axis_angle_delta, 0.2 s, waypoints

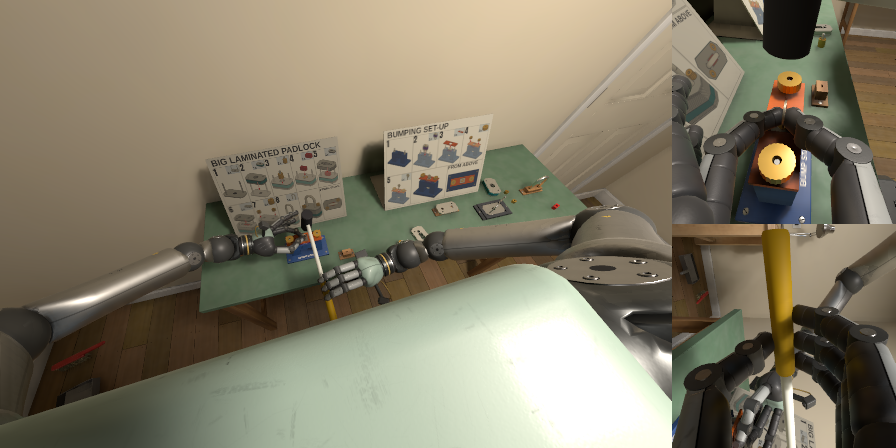R 277 -44 1024, -10 99 -7, -9 6 99, 12, tips 0 -16 145, 23 14 146, 0 14 145, -23 13 146. L 482 -3 955, 6 -95 -31, -100 -6 -3, 0, tips 0 7 144, 23 -80 144, 0 -6 146, -23 -80 144. Base. Head -16 58. Camera 120 -20 1599, 50 -15 -85, -28 -96 0

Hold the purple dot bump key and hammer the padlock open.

right position: -0.1 -5.8 -0.1; rotation: -0.16 -0.77 -0.61 0.6; gripper: 0.0; thumb: 0.0 2.1 -1.0; index: 0.0 -1.1 -0.4; middle: 0.0 -1.1 -0.4; ring: 0.0 -1.1 -0.5
left position: 0.0 0.1 0.0; rotation: -0.99 0.14 0.03 0.5; thumb: 0.0 -2.1 -1.2; index: 0.0 0.1 0.1; middle: 0.0 3.1 -2.1; ring: 0.0 0.1 0.1
base: 0.0 0.0 0.0
head: 0.1 -0.1
